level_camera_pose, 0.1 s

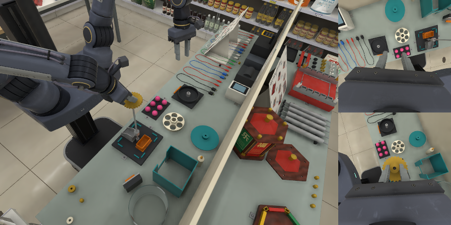R -106 510 450, 42 82 38, 67 0 -74, 26. L 90 483 679, 12 98 -17, -80 0 -60, 41. Base. Camera 865, 5 80 60, 100 -7 0
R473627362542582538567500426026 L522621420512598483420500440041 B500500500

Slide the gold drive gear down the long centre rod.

R473633362542582538567500426000 L523621420
